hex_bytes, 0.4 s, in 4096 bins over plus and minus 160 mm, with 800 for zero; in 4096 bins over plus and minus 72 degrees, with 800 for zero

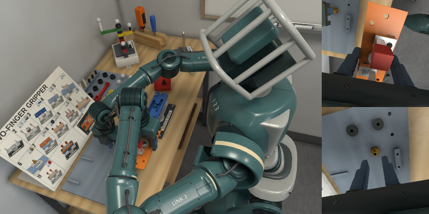R -269 840 549, 0 100 0, 94 0 -35, 26. L -122 683 449, -1 100 0, 94 0 -35, 57. Base. Camera 931, -8 75 66, 99 10 0

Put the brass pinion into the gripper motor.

8037F69A8800800800C3B800800800800800800914800800800
